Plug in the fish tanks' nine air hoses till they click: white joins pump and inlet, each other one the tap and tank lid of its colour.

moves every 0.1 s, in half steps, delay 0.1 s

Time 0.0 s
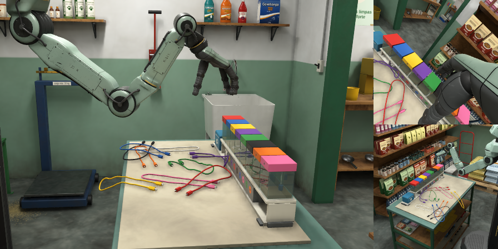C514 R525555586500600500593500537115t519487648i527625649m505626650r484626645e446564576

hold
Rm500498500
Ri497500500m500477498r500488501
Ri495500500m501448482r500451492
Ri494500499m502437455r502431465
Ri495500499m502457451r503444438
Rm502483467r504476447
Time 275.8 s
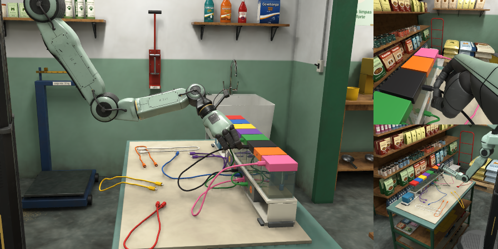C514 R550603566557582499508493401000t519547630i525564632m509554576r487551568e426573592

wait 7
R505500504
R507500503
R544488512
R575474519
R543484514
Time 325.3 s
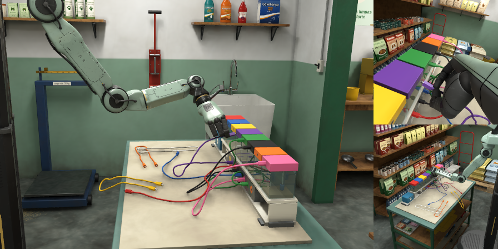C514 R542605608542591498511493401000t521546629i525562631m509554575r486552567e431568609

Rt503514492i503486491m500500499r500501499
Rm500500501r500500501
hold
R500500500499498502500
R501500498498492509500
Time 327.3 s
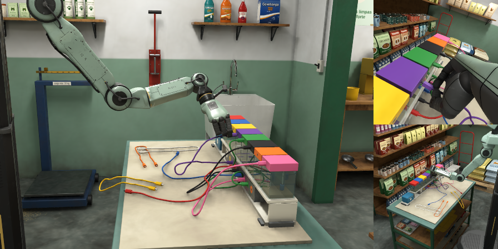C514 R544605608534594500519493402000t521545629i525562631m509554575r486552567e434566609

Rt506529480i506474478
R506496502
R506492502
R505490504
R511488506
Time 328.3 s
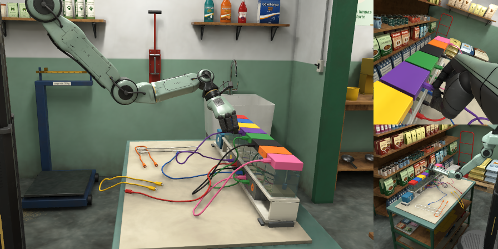C514 R550602609533594500518493402000t519546629i525563632m509554575r486552567e440561611

R487500500
R500492503
Rt508529479
hold
hold
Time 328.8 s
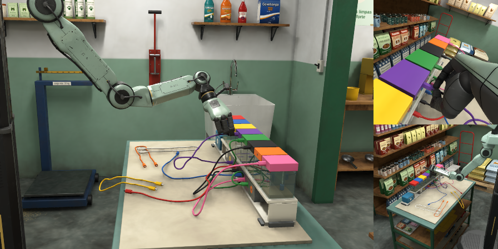C514 R546603608533594500518493402000t519546629i525562632m509554575r486552567e436564610

hold
R502496501t507527482i506475479m500500501r500500501
R501498498t505515491i503488489m500499506r500498505
R500500500t503499498i500505497m499498509r500497509
R500498500t503494500i499511499m499500507r500500508
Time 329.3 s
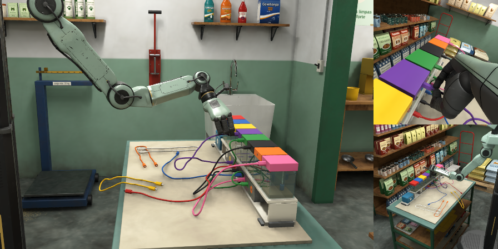C514 R546603608534594500519493402000t519546629i525564632m509553579r486550571e436564610

R496494499t503492500i498510499m500500504r500499507
R491490498m500500503
R483486499t500498500i500502500m500500503
R473484499499502502500i500499500m500500503
R446494497498508499500t500501500m500500503
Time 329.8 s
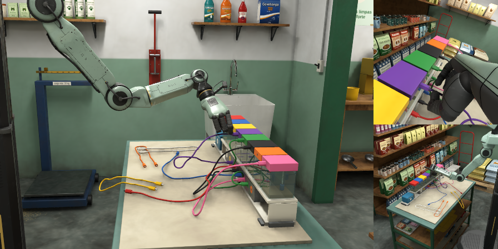C514 R543601608534594500518493402006t522538629i524574630m508552587r486548580e434566609

R414510495500516497500
R393528493499524494500
R381544492498528493500
R378556492498526493500
R380560493499526494500
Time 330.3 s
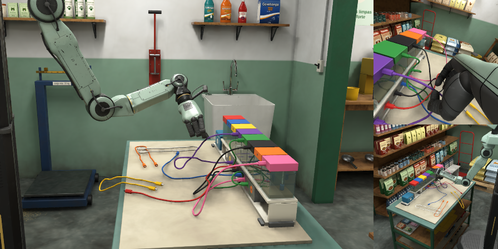C514 R517607606538592492499492400004t522539628i524573630m508552589r486548580e417576607

R381562492501524493500
R384562492499520492500
R382562490499516494500
R381562489498514496500
R382564490500514497500
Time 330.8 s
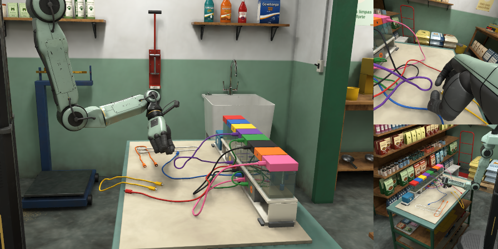C514 R484623603543589485480493402004t522539628i524573630m508552589r486548580e392584599

R386564488502512497500
R403558489
R423552490502504501500
R454542494502504501500
R480532497
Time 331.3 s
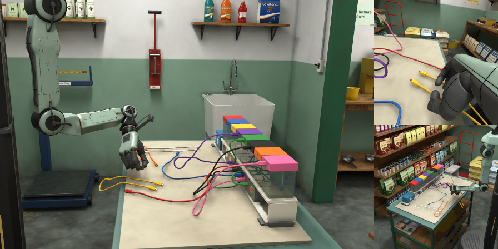C514 R458639600544588482473494404004t522539628i524573630m508552589r486548580e373585586

R496518499
hold
hold
hold
R522502485502502501500
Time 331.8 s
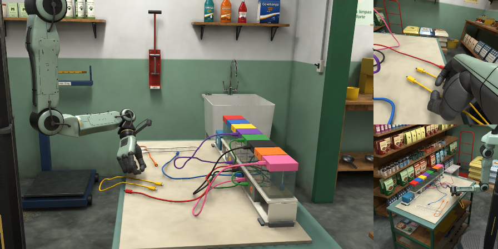C514 R457642600544588482472494404004t522539628i524573630m508552589r486548580e372585585

R546506468
R554512464500502500500
R553520466
R540526473
R525528482
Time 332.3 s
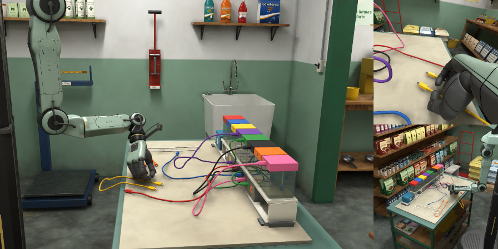C514 R469646592543589482471495405004t522539628i524573630m508552589r486548580e376586589

R512526492
R504522498
R500512500501502498500
R498510499500502500500
Rt499498502
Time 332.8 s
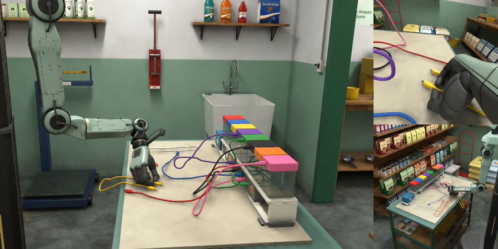C514 R471650591544588482470496405003t524540627i524573630m508552589r486548580e379585590

R501508498t498498503
Rt499501501i501496499r500500499
R501506498t500511496i502487494m500500497r500501497
Rt502521490i505479488m500500496r500500496
Rt503525486i505478486m500500496r500500496
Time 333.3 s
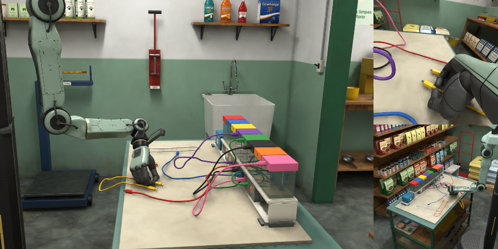C514 R472650591543588482470495405000t524545625i525566627m508552587r486549577e379586591

R500502497m500500496r500500497
Rt503523487i505480487m500500496r500500497
Rt503524486i505479486m500500496r500501497
Ri505478486m500500496r500501497
Rt503525485i505477485m500500496r500501497
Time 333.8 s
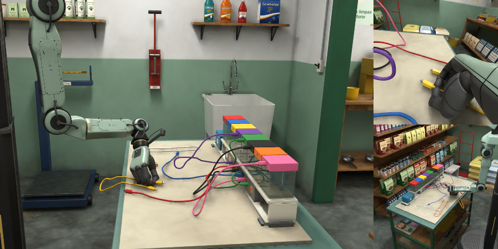C514 R472650591543588482470495405000t523547626i525565628m508552581r486549572e379586591

Rm500500497r500501497
Ri505476484m500501497r500501497
Rt504526484i506476483r500501498
Rt504526483m500501499r500501499
hold
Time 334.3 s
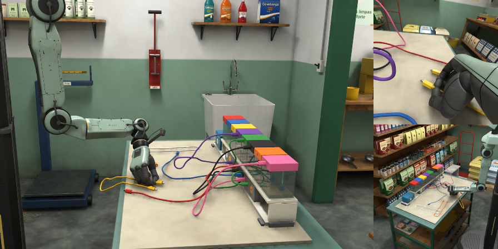C514 R472650591543588482470495405000t523547627i525565630m508553576r486551568e379586591

hold
R500498497
R500488497
R500470500t504525484i506476483
R499456502t503522487i505479486m500501498r500501498
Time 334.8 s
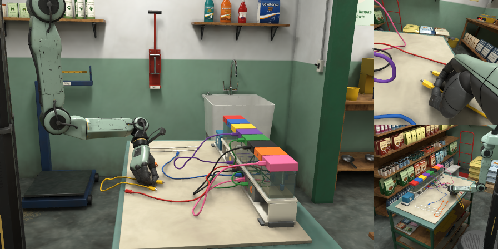C514 R472648590543588482470495405000t523548628i525565630m508554576r486551568e378586590

R500454500t502518490i504482489m500501497
R500462500t502516491i503484490m500501498
R500478500i503484490
Rt502513493i503487492m500500501r500500501
Ri502486492
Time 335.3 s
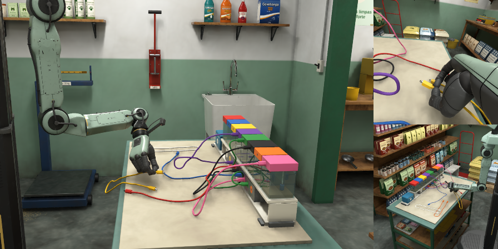C514 R471639590543588482470495405000t523547629i526565631m508555573r486552566e377586590

Rm500499502
R502498501
R503490505500498500500
R510480516502496501500
R527472540502492504500
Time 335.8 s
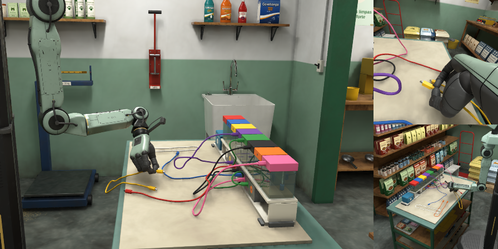C514 R472637591543588482471495404000t523547629i525565631m508554575r486552567e377586590

R544468566504486508500
R558464587504480511500
R568462598504478511500
R573462597504478508500
R581464591504478508500t502515491i503485491r500499501
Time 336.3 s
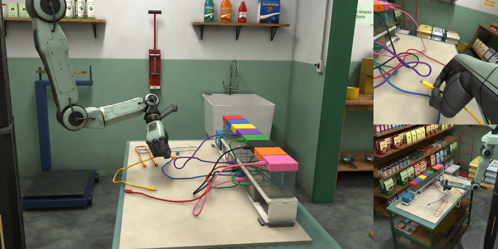C514 R486628613538592491487496401000t523547629i525565631m508554575r486552567e391584599

R593470579503478505500t503518489i504482488
R606476567503478502500t503521487i504480486
R612488552504478501500t504523485i505478484
R615504538504480498500t504526483i506475482
R602536523507482495500t504528480i506473479
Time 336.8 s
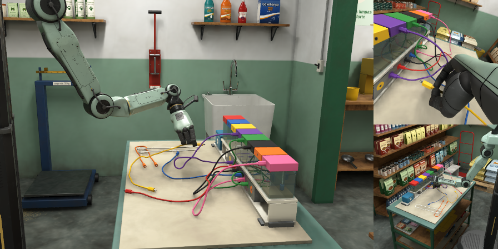C514 R514622633535594501508498400000t523547629i525565631m508554575r486551567e414575614

R585568512511482493500t505528480
R566578507512486492500
R550574504512490492500
R539550503509492495500
R528524500
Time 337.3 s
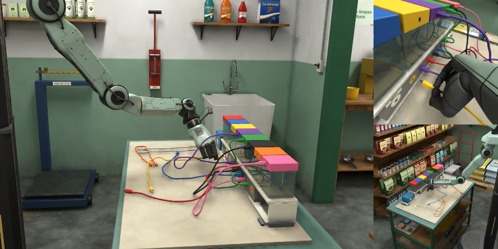C514 R535639637538592513521505402000t523548629i525565631m508554575r486551568e428567618

R516506500
R504502498501500498500i506474480
Rt503524484i505477483m500501499r500501499
R498500499t503520487i504480486m500501498r500501498
Rt502516490i503484490m500501498r500501498
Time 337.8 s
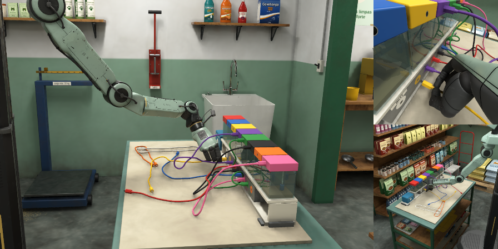C514 R538641637539591515522507403000t523548629i525565631m508555575r486552567e432564619

Rt502514492i503486492
Ri502486491m500500501r500500501
Ri503486491m500499502
hold
hold
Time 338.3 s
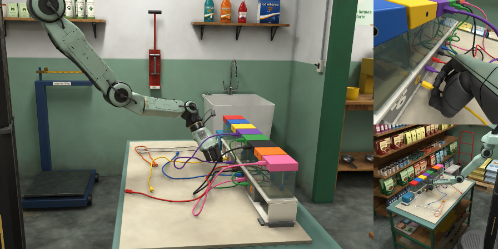C514 R538641637539591515522507403000t523547629i526565632m508554575r486552567e432564619

hold
hold
R506500499
R511498499
R514498501
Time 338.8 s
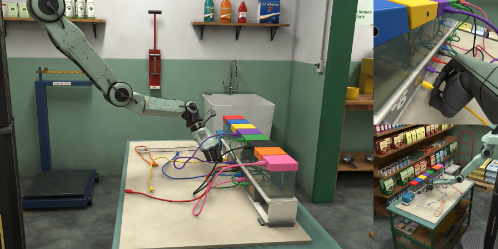C514 R539641637539591515522507403000t523547629i525565632m508554575r486553567e432564619

R512498502
R507498501
R504498501t502517490i503483489r500499501
Rt503520488i504481487
Rt503523485i504478484
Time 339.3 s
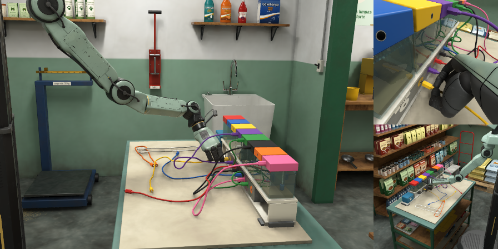C514 R540640637539591515522507403000t523547629i525565632m508554575r486552567e435562620

Rt504525483i505476482
Rt505529479i507473478
R504496501
R505496504
R505494504
R509492505
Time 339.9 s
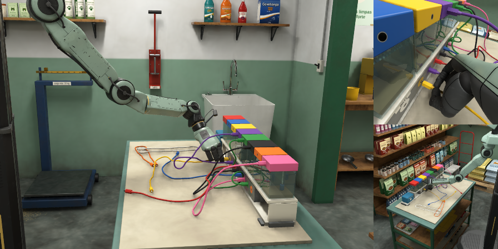C514 R540640638539591515522507403000t522548629i525565631m508554575r486552568e435562620

R528486510
R547480515
R543480514
R534482512
R518488507
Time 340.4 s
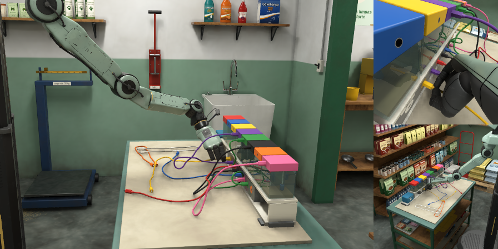C514 R542640638538592514521506402000t522548629i525566632m508554575r486552568e440557622

R506492502
R503494502
hold
hold
R503498502t505528480i507472478
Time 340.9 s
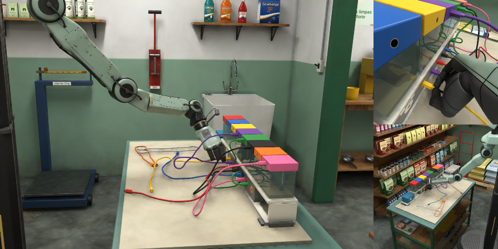C514 R542640638539591515521507403000t522548629i525566632m508554575r486552568e437560621

R500500500t503519486i505480485m500499504r500499502
R500500500t501502497i501497494m500498509r500499506
Rt500489499i499510498m500500509r500497511
R496494499t500487501i499512499m500500505
R488490498t499487501i498512501m500500503r500499505
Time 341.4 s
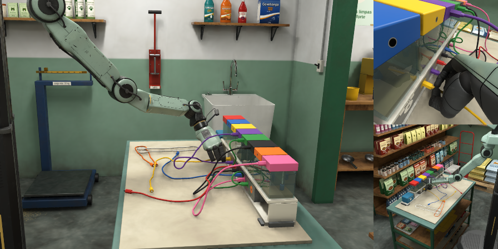C514 R542640638539591515521507403000t523545628i525568629m508552583r486549574e437560621

R481486495t499495501i499504501m500500503
R473480492500502500500m500500504
R451476481497510500500t500501500
R428474471496520502500
R406478458496530502500
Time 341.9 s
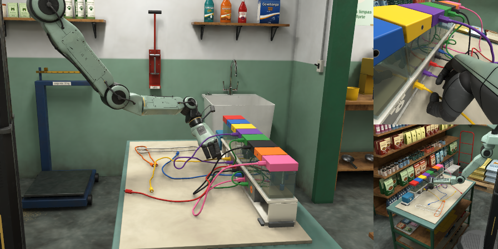C514 R535635636539591513518506402012t522534629i523578631m508553589r486548579e428568617

R389484447496538499500
R384496433497542495500
R388504426499540492500
R391512418498536493500
R395514413497532495500
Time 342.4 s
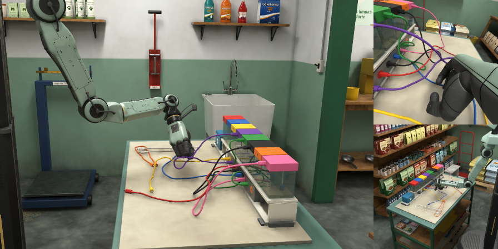C514 R506631619545590497485505401011t522535629i523578631m508553589r486548579e407579608

R399514412494530498500
R401514413492530501500
R404516415489530501500
R409516419488530503500
R433520439489524504500
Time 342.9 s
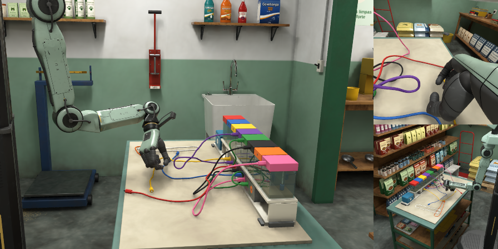C514 R478635594544588480458500409011t522535629i523578631m508553589r486548579e387585595

R462528464495514503500
R483542486496508502500
R495552496
R500548500
R500538500
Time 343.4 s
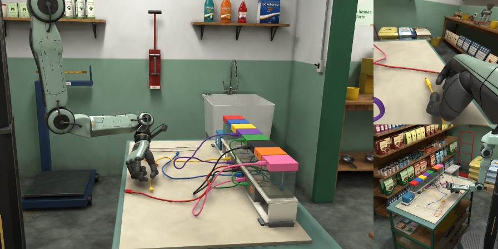C514 R468644585539587470447495415011t522535629i523578631m508553589r486548579e382585592

R519522502502504501500
R548508508502508501500
R564502516500512500500
R567502523500514500500
R546500519502510501500i500499499
